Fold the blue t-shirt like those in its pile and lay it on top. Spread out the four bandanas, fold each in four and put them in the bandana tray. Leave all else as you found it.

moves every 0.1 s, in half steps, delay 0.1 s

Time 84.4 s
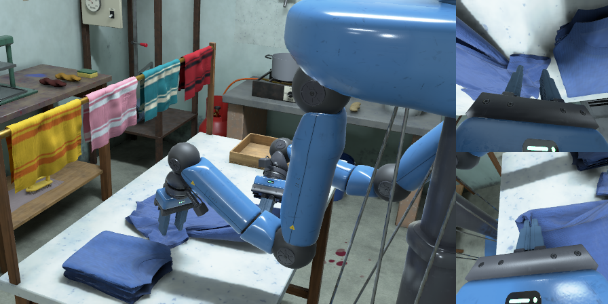C523 R530675540473562426407502536003e611638537 L472678532484596521418499443036e545655486

L498534499495494496500
L500538497494496495500
L500538497492498494500
L500530497494498495500
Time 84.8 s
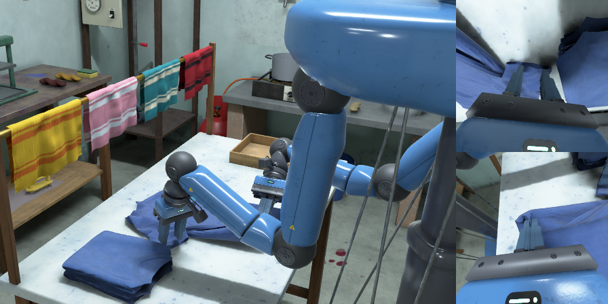C523 R530675540473562426407502536003e611638537 L472685532488598516420500439036e545655486

L500520497
L498510499498500499500
hold
hold
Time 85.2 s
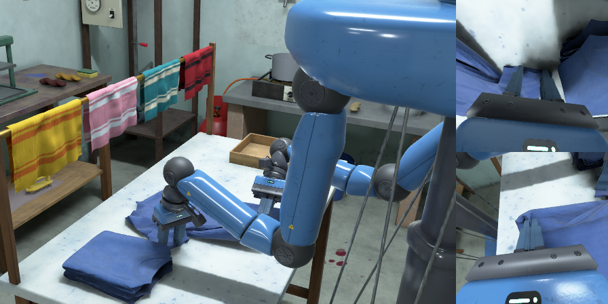C523 R530675540473562426407502536003e611638537 L471689532489598514421500439036e544655486

hold
L500502500500500500492
hold
hold
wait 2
